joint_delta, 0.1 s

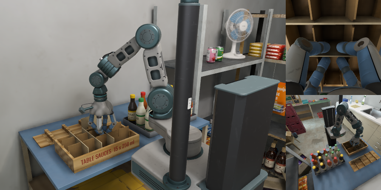R joints 10 -52 6 132 2 43 85, 434 148 88, 0 -3 -100, 72 -70 2, 26, tips 0 -23 158, 22 0 158, 0 23 158, -22 0 157. Torso joints 589. Base. Camera -469 641 613, 73 -60 -32, -63 -78 1

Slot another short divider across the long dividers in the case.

R498502465484502552497501t500500500i500500500m500500500r500500500 B500500500
